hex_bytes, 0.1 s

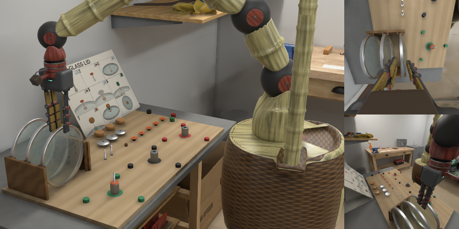R -340 550 1307, 0 100 0, 89 0 -46, 30. Base. Camera 772, 0 37 93, 100 -1 0

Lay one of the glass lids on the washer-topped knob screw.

800800800800800800FF2800800800
